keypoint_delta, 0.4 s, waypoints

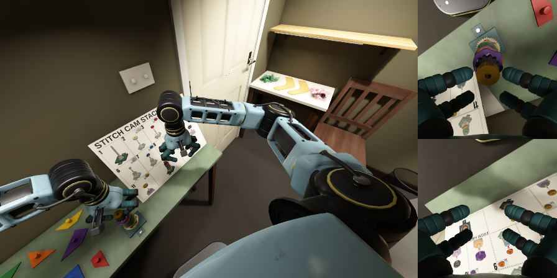R -103 436 314, 0 100 0, -92 0 -40, 40, tips 19 -28 112, 19 28 112, -19 28 112, -19 -28 112. L -288 499 139, 0 100 0, -94 0 -35, 32, tips 19 24 109, 19 -24 109, -19 -25 110, -19 24 109. Base. Camera 611, 0 74 68, 100 0 0

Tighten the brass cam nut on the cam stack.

R500500500500500500500500500t500500500i500500500r500500500 L498499500499501492503501506t500500500i500500500m500500500r500500500 B500500500
